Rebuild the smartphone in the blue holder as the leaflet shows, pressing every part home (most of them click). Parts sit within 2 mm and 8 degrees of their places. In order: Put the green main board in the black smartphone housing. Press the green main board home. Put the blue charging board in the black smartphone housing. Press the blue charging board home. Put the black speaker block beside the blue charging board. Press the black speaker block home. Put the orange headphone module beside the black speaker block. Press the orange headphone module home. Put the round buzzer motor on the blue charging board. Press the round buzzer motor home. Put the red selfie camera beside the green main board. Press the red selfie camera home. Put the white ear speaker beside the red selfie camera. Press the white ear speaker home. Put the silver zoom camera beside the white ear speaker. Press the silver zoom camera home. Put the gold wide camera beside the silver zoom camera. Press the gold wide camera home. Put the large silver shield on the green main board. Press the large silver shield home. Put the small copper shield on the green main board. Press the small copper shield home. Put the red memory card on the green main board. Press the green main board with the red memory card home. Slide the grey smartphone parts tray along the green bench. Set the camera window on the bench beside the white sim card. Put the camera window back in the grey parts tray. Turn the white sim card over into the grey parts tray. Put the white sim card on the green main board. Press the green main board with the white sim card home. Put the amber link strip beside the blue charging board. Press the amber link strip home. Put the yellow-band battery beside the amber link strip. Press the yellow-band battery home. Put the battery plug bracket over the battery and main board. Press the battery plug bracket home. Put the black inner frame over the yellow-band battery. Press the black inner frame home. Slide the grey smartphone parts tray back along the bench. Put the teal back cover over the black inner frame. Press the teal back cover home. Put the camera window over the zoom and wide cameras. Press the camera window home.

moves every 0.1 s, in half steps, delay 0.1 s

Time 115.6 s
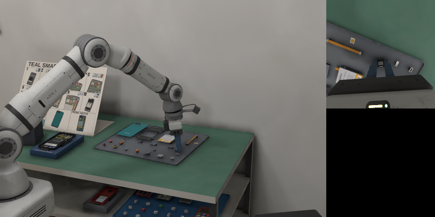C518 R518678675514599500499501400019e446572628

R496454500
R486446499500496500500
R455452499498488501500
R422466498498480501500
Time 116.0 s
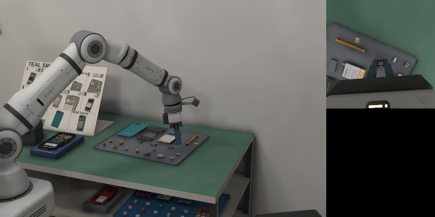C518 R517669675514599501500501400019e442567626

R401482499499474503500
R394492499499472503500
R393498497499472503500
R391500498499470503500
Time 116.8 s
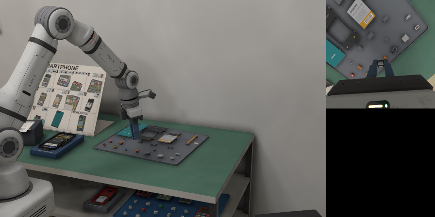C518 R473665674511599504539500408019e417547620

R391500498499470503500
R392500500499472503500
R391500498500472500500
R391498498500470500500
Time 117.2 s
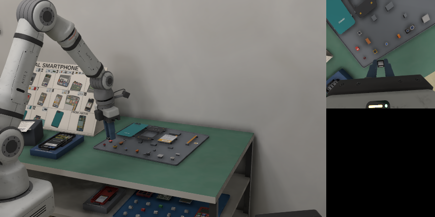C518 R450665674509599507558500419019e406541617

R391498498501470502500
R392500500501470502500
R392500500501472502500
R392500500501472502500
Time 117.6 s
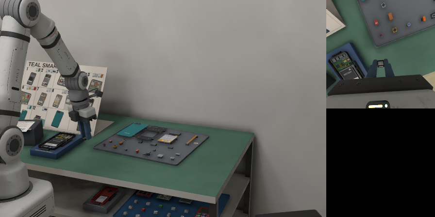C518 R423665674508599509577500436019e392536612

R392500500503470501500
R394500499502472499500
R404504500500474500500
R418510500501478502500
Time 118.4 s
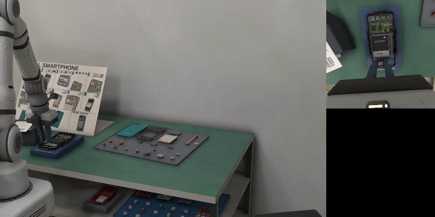C518 R390669673505599513593500462019e382535611

R500508500
hold
hold
hold
hold
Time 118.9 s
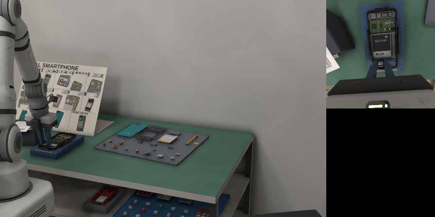C518 R390671673505599513593500462019e382536613

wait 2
R500502500500502500500
R498504501
R498504501502502499500
R500500500
hold
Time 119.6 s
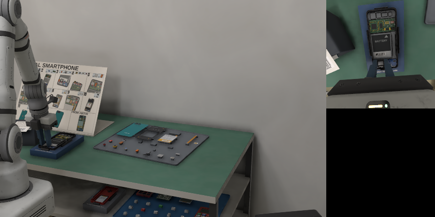C518 R390671674506599514592500461019e382536614

hold
R500500500500500500510
R500500500500500500504
hold
hold
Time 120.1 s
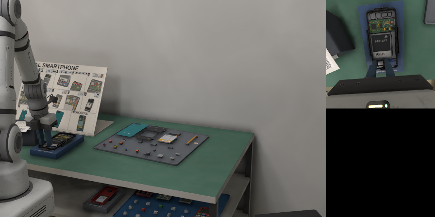C518 R390671674506599514592500461023e382536614

hold
R500498500
R500494500
hold
hold
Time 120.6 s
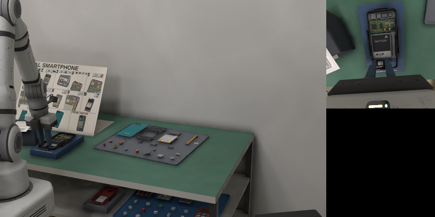C518 R390671674506599514592500461023e382536613

hold
R500498504498500501493
R502498508
R501502506
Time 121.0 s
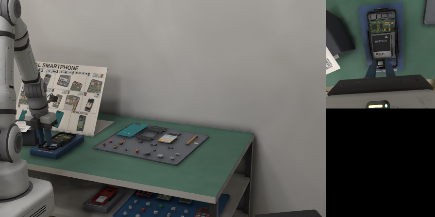C518 R390671674505599513592500461023e382536613

R501506502500500500493
R500506500500500500493
R500506500
R500510500
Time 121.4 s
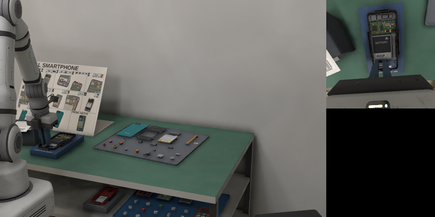C518 R390671675505599513592500461009e383536615

R500512500
R500514500
R499516498
hold
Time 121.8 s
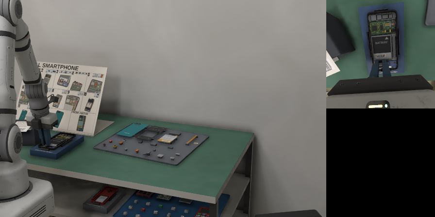C518 R390672675505599513592500461009e383537615

hold
R499502498
R500488500
R502474499500502500500
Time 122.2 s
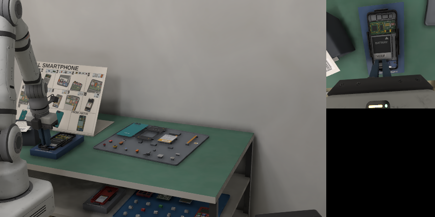C518 R390671675505599513592500461009e382536614

R511466498500506500513
R537472499499520498500
R566484497497536499500
R590492494496548500500
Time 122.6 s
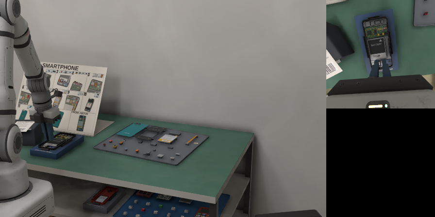C518 R398665674507599511585500448009e384535610

R604498493495554499500
R608500493496558498500
R611500494498560497500
R611500494499560494500
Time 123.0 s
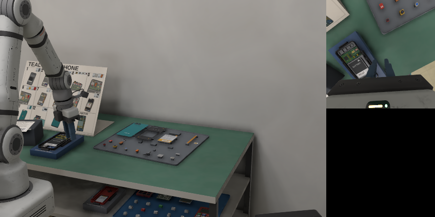C518 R421665673511599505556498417022e392537613

R611500494498560492500
R611500494498558492500
R611500494500558493500
R611500494501558490500
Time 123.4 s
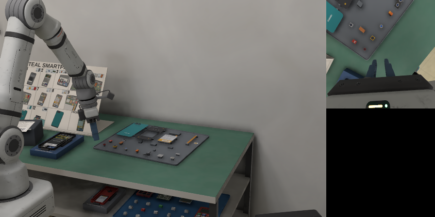C518 R445665671515599498515495401022e402540617

R612500495501558490500
R612500495503558489500
R606502494502556487500
R593508495502550487500
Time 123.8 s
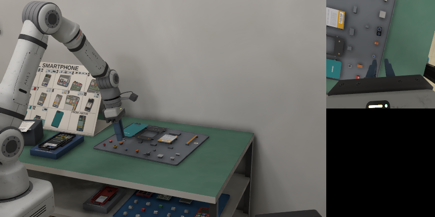C518 R466665670519598492477497403022e410544620

R575516496503540489500
R546528498503524493500
R519536500501510497500
R504532500
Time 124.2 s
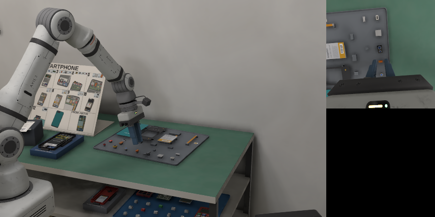C518 R479671669522597488453500412022e420551626

R500522500
R499510498
hold
hold
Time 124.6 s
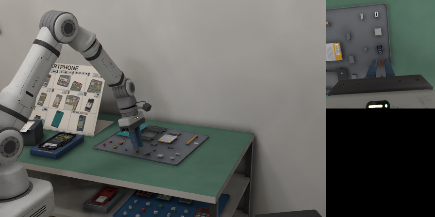C518 R479673669522597488454500411022e421552627

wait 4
R500508500
R500514500
R500514500
R500508500
R500504500
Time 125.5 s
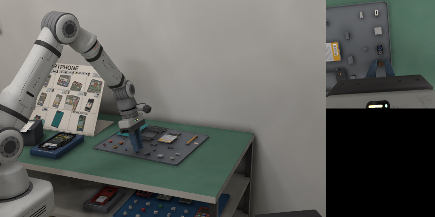C518 R479676669522597488453500411022e422553628

hold
R500500500502500499497
R500500500502500499496
hold
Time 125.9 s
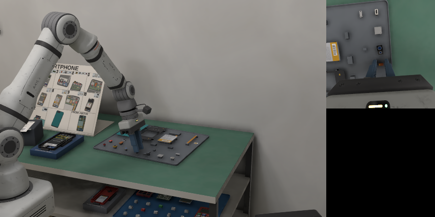C518 R479676669523597489453501411018e422553628

R500500500500500500497
hold
R500498500500500500497
hold
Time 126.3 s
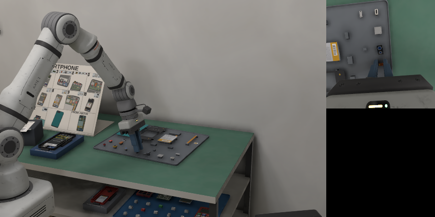C518 R479676669523597489453501411013e422553628

hold
hold
hold
R500488500
R499474498
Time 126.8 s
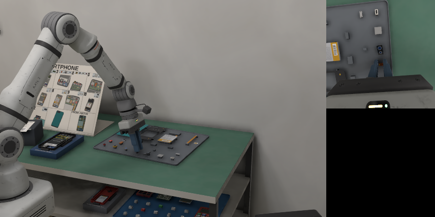C518 R479675669523597489453501411013e422553627

R495460499
R483452499498500501500
R450460502496500500500
R419474505494498501500
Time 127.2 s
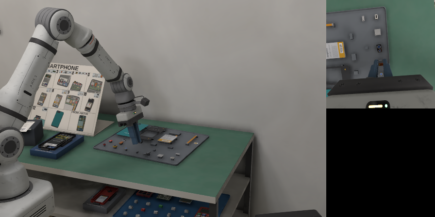C518 R474667669523597487454499411013e416548624

R402486504495498503500
R396494502495498503500
R394500503495498503500
R393500504495496503500
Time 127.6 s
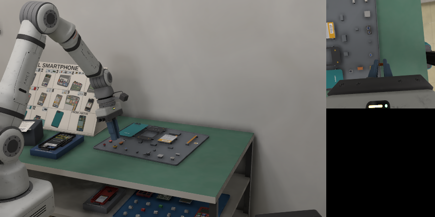C518 R455665670522596484455496411013e407544623

R393500504495496503500
R393500504495498503500
R395500505495498503500
R394500503493498504500
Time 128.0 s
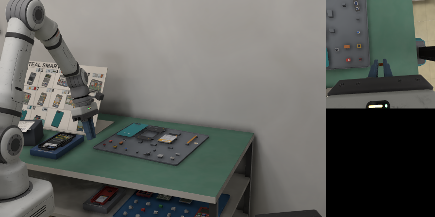C518 R432665671521596481457492410013e397541622

R393500504494498506500
R393500504496498505500
R393502504496498505500
R394502503495498503500
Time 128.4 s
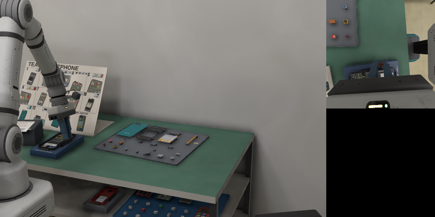C518 R409665672519596478459487409013e388540623

R404504504495498503500
R416508504496498505500
R444516504
R469522503
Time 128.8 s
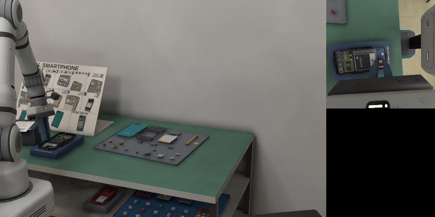C518 R389666673518595475462483409013e380541625

R488520500498500501500
R497516499
hold
hold
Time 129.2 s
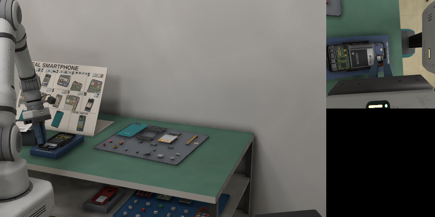C518 R387670673518595474462483409013e378542628

hold
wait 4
R500504500
R500506500501500502500
R500506500
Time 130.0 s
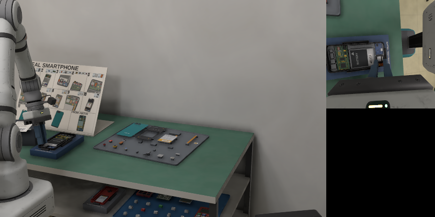C518 R387671673517595475462483409013e379543629

R500502500
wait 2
R500498500500500500504
hold
R500498500
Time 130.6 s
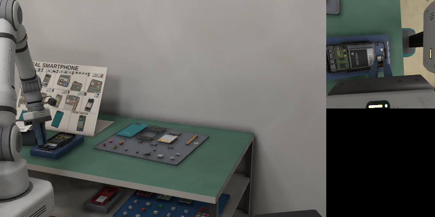C518 R387671673517595475462483409013e379543629

R500492500
R500490500
hold
hold
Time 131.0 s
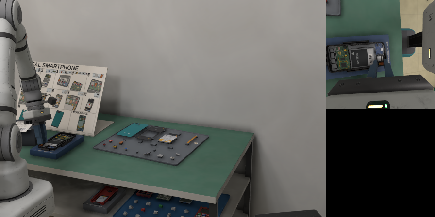C518 R387670673517595475462483409017e379542628

hold
R500500500510500497493
R501500497518500491500
R502500496520500490500
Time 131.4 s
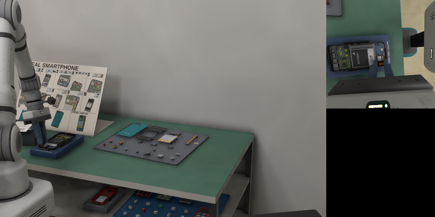C518 R387670673519596479461488409017e378542627

R501504497519500493500
R500506500513500494496
R500506500
R501506502500500500497
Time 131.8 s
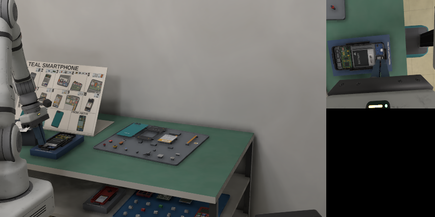C518 R387671673524597490461500408003e377540623

R502506499
R502508499
R502512499
R502514499
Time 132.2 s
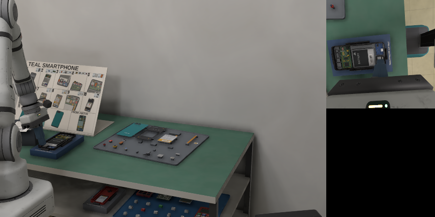C518 R387671673523597490461500408000e377540623

R502514499
hold
hold
R502502499
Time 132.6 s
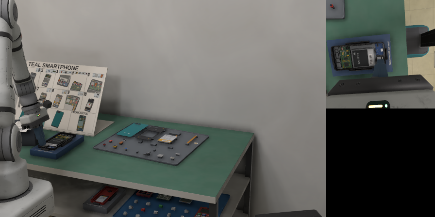C518 R387671673523597490461500408000e377540623

R502488499
R504474500
R513466499500500500518
R543474502501502502500
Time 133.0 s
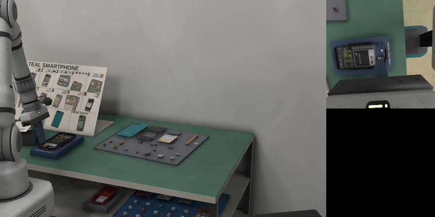C518 R388668673523597490461500408000e377539621

R575486504
R598494504502504503500
R605496504502504503500
R610498503502502503500
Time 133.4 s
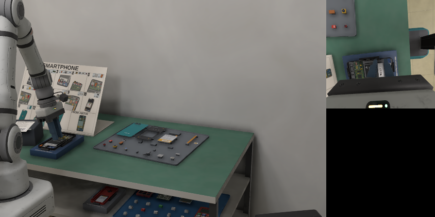C518 R405665673521597491459500409018e383538618

R610500503502502503500
R610500503502504503500
R613500504502504503500
R613500504502504503500
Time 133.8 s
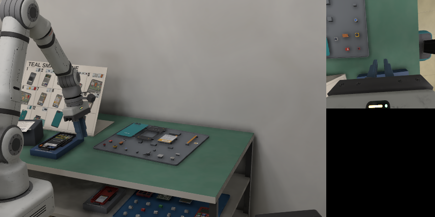C518 R429665674517598492457500410018e393539619

R611500505502502503500
R611500505504502502500
R608504505503504501500
R598510504501504502500
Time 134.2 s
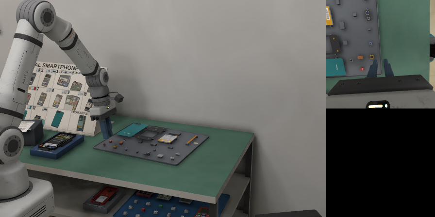C518 R453665675514599493455500411018e405543622

R581518502501502502500
R550530502
R520538502
R504532502500500500500
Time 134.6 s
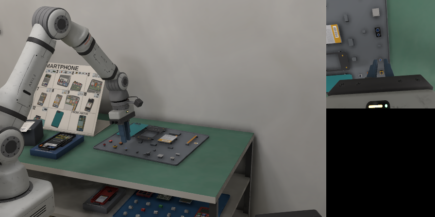C518 R467670675512599494453500412018e416548625

R500522500
R500510500
hold
R500500500
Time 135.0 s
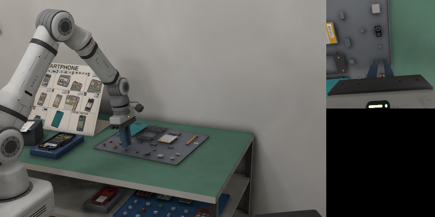C518 R467674675512599494453500412018e418551628

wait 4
R500508500
R500516500
R500514500
R499508498
